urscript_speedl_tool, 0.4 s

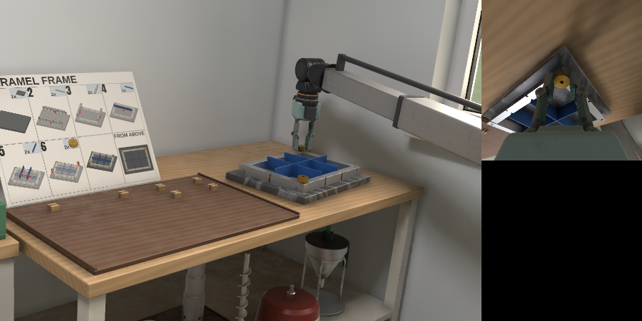R 227 455 1928, 0 100 2, 97 -1 25, 26. Base. Camera 521, 2 26 97, 100 -9 0

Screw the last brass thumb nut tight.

speedl(in_tool([0.000, 0.000, 0.000, 0.01, 0.00, 1.00]), a=5)
rq_move(255)
set_base([0.000, 0.000, 0.000])
